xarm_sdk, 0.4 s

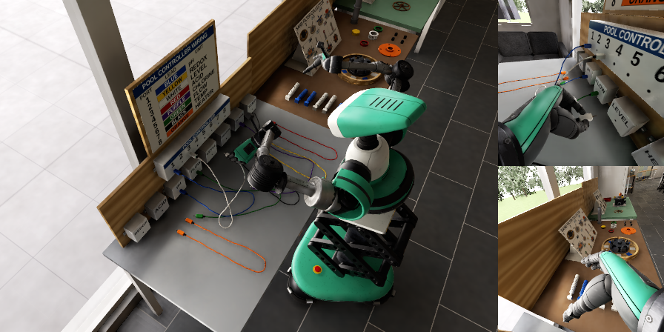R 495 -399 263, 70 1 -71, 0 -100 0, 96, tips 15 -12 123, 21 106 124, 4 106 125, -13 107 122, -28 104 102. L 580 169 128, 64 1 -77, -1 -100 -2, 3, tips 15 -33 124, 16 -57 126, 6 -45 63, -10 -43 56, -22 -42 51. Base. Camera -14 975 1353, 32 -52 -79, -85 -53 0
right.set_servo_cartesian([494.8, -399.3, 263.0, -179.7, -44.7, 0.1])
right.set_gripper_position(850)
right.move_thumb(15.0, -12.1, 123.0)
right.move_index(21.1, 105.7, 124.2)
right.move_middle(4.0, 106.4, 125.3)
right.move_ring(-12.5, 106.8, 121.6)
right.move_little(-28.2, 104.4, 102.2)
left.set_servo_cartesian([580.5, 168.6, 128.4, -178.2, -39.5, -1.9])
left.set_gripper_position(23)
left.move_thumb(14.7, -33.5, 124.2)
left.move_index(16.5, -56.8, 126.2)
left.move_middle(6.2, -45.3, 63.2)
left.move_ring(-10.1, -43.1, 56.2)
left.move_little(-21.7, -42.2, 50.7)
base.move(0.0, 0.0, 0.0)

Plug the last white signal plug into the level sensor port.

right.set_servo_cartesian([494.6, -399.4, 263.5, -179.7, -44.8, 0.1])
right.move_thumb(14.9, -12.0, 123.1)
right.move_index(21.1, 105.6, 124.3)
right.move_middle(3.9, 106.3, 125.3)
right.move_ring(-12.6, 106.7, 121.6)
right.move_little(-28.2, 104.3, 102.2)
left.set_servo_cartesian([618.9, 169.6, 70.8, -178.5, -39.6, -2.0])
left.set_gripper_position(2)
left.move_thumb(16.6, -50.0, 119.2)
left.move_index(18.9, -39.9, 119.8)
left.move_middle(6.2, -45.3, 63.1)
left.move_ring(-10.2, -43.3, 56.2)
left.move_little(-21.3, -42.2, 50.5)
